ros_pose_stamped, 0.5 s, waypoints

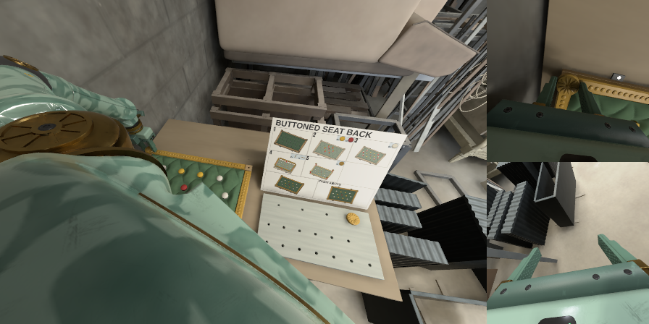R 77 -500 655, 64 -37 -68, -65 -74 -21, 110. L 149 703 902, 0 0 -100, 52 -86 0, 42. Base. Head 43 54. Camera 86 50 1478, 43 40 -81, 68 -73 0
right_pose: {position: {x: 0.0771, y: -0.5004, z: 0.6552}, orientation: {x: 0.841, y: -0.360, z: 0.400, w: 0.049}}
right_gripper: {position: 0.1100}
left_pose: {position: {x: 0.1488, y: 0.7025, z: 0.9022}, orientation: {x: 0.963, y: 0.268, z: 0.001, w: 0.001}}
left_gripper: {position: 0.0422}
base: {forward: 0.0000, left: 0.0000, turn_left: 0.000}
head: {pan: 0.747, tilt: 0.949}

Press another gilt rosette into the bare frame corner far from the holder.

right_pose: {position: {x: 0.0774, y: -0.5004, z: 0.6553}, orientation: {x: 0.841, y: -0.360, z: 0.400, w: 0.049}}
left_pose: {position: {x: 0.1494, y: 0.7020, z: 0.8866}, orientation: {x: 0.963, y: 0.269, z: 0.004, w: 0.005}}
left_gripper: {position: 0.0326}
